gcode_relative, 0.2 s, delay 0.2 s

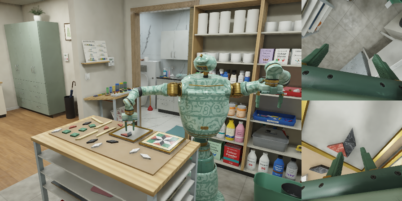R 246 -563 953, 0 0 -100, -28 96 0, 42. L 480 286 1219, 0 0 -100, 0 100 0, 110. Base. Camera 1677 -300 1555, -96 -7 -26, -7 100 0

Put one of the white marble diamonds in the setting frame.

T1 G91 G1 X44.3 Y22.4 Z0.1 A0.0 B0.1 C2.4 S47.9
